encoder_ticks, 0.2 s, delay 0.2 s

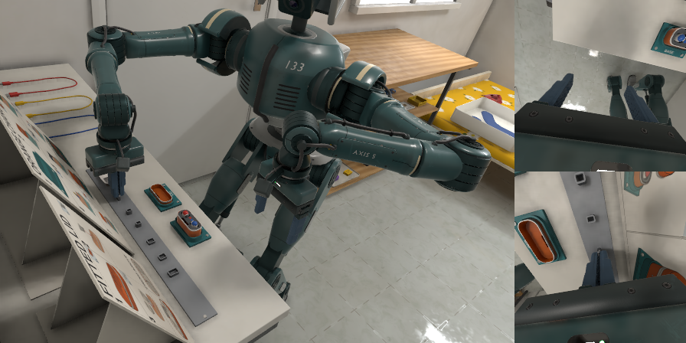R joints 87 29 -91 87 -92 87 -17, 506 -116 807, 0 1 -100, 97 -26 -1, 3. L joints 104 58 -95 115 99 -93 41, 409 241 891, 0 0 -100, -26 -97 0, 88. Torso joints 264. Base. Camera 959 471 1429, -72 -38 -58, -57 80 17
3042,2379,1017,3037,1005,3043,1854,3,3230,2706,964,3351,3178,993,2520,88,264,0,0,2048

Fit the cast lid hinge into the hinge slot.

3057,2380,1026,3039,1018,3059,1855,0,3230,2706,964,3352,3178,993,2520,88,264,0,0,2048
